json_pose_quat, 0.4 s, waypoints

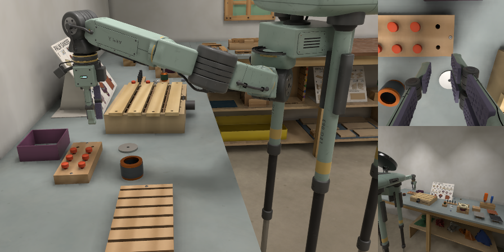R 770 -28 120, -1 -1 -100, -27 -96 1, 29. Base. Camera 794 921 455, -28 -88 -38, -95 31 -1
{"arm": {"position": [0.770, -0.028, 0.120], "rotation": [0.003, 0.991, -0.135, -0.003], "gripper": 0.029}, "base": [0.000, 0.000, 0.000]}

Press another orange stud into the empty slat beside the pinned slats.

{"arm": {"position": [0.793, 0.014, 0.090], "rotation": [-0.001, 0.991, -0.131, -0.002]}, "base": [0.000, -0.001, 0.000]}
